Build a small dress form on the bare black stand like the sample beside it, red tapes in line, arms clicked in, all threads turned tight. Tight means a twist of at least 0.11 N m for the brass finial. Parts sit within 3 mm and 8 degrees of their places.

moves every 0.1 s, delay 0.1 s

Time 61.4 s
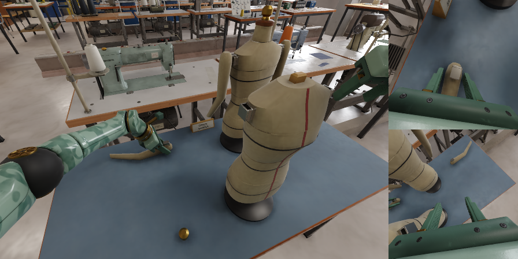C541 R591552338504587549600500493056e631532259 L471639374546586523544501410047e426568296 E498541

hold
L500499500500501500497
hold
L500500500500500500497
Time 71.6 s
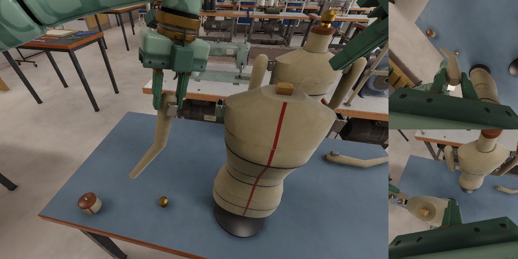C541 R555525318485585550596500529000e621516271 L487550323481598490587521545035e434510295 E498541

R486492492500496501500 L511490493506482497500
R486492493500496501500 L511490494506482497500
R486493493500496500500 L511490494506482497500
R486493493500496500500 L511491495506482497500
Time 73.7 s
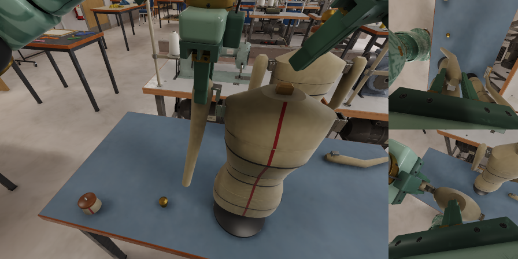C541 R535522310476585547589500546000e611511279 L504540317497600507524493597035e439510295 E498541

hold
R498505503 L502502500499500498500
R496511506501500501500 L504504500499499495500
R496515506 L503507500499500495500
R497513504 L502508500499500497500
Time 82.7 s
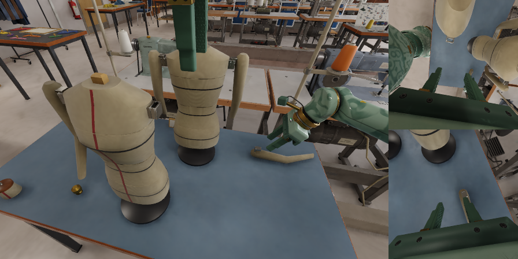C541 R568615360456589515533500594047e614558283 L500524314504600506526493596054e436501290 E498541

R506533516500496500500
R502523510500498500500
R500511505
hold
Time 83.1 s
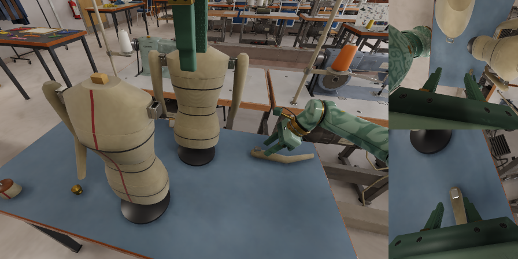C541 R570626364455588513529500596047e607563287 L500524314504600506526493596054e436501290 E498541

R499499501
hold
R499500501
R496507503
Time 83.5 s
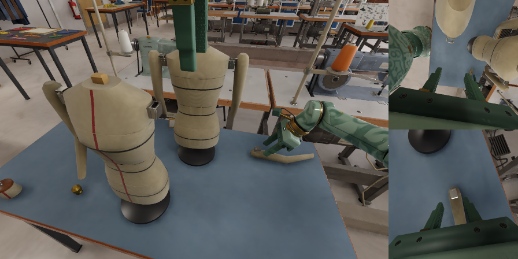C541 R570626365455589513529500596047e606563287 L500524314504600506526493596054e436501290 E498541

R492515506
R490520506
R490520505
R491518503
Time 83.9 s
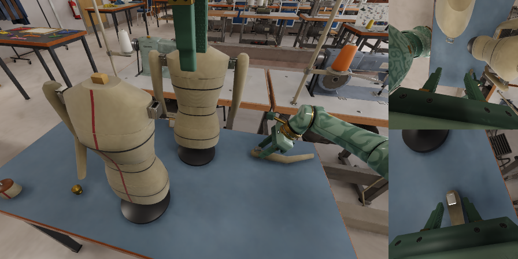C541 R567634367455589513529500596047e600567290 L500524314504600506526493596054e436501290 E498541

R492514502
R495508501
hold
hold
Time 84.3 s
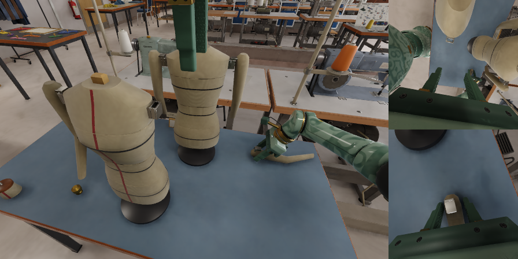C541 R564638368455589513529500596047e597569292 L500524314504600506526493596054e436501290 E498541

R500499499500500499497
R500500500500500499496
R500499500
R500499499500500500497
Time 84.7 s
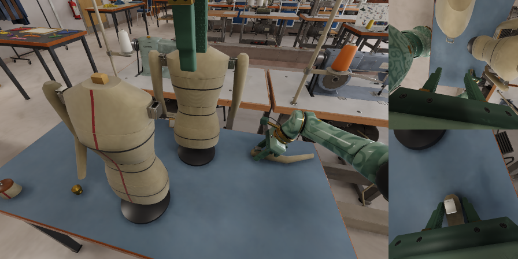C541 R564638368456589513529500596043e597569292 L500524314504600506526493596054e436501290 E498541

hold
R500500499500500500497
hold
R500499500500500500497
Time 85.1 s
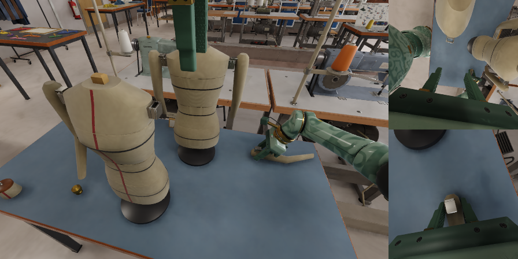C541 R564638368456589513529500596037e597569292 L500524314504600506526493596054e436501290 E498541

hold
hold
R500497500
R501487500500500498500
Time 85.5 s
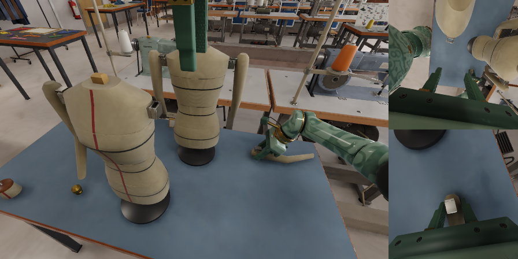C541 R564638368456589513529500596035e597569292 L500524314504600506526493596054e436501290 E498541

R503476499499501495496
R506470499497501490509
R507468498495500486500
R509472498494500483500
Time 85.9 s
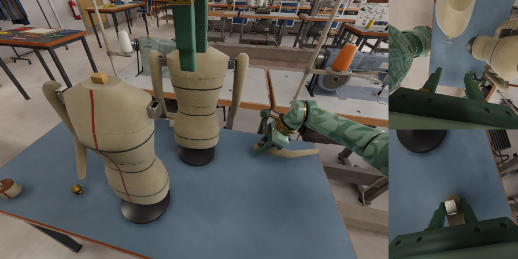C541 R567625368471595510530500595036e600560293 L500524314504600506526493596054e436501290 E498541

R510476498494500482500
R511479497493501482500
R511481497493501482500
R512482497494501482500
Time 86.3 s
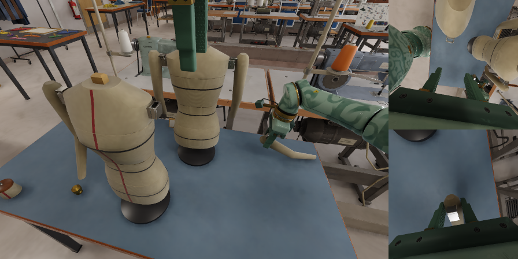C541 R571618367493600502531501595036e595551297 L500524314504600506526493596054e436501290 E498541

R512482497494500482500
R513482497494501482500
R514482496494501482500
R515483496494501482500
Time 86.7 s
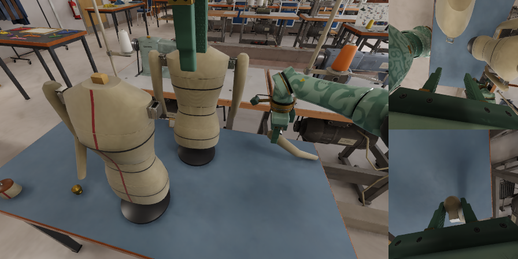C541 R576610366518598494532500595036e588544301 L500524314504600506526493596054e436501290 E498541

R515482495494501482500
R516481495494500482500
R519479494494500482500
R522476493494501482500
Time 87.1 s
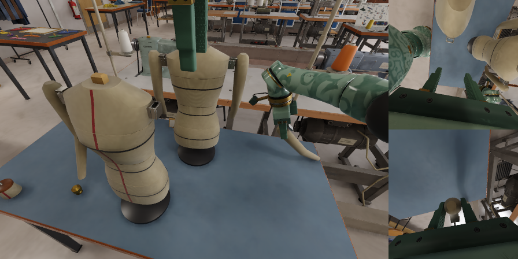C541 R584603364541590485533500594036e580539303 L500524314504600506526493596054e436501290 E498541

R524475492494501484500
R523477492496501489500
R518483493498500494500
R511490495499500497500
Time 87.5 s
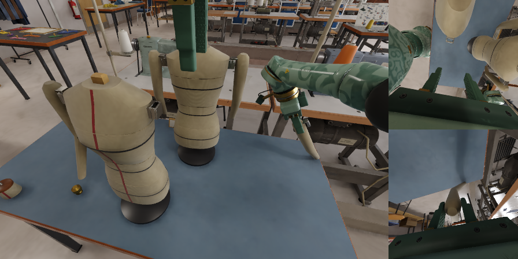C541 R593594361555581480534500594036e580534303 L500524314504600506526493596054e436501290 E498541

hold
hold
R499499500
R500499500500500500490
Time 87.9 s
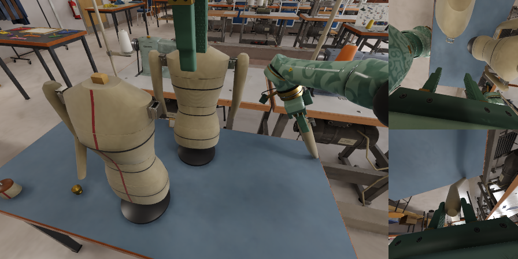C541 R594593360556580480535500594036e580533303 L500524314504600506526493596054e436501290 E498541

hold
R500497499
R500485499
R500471499
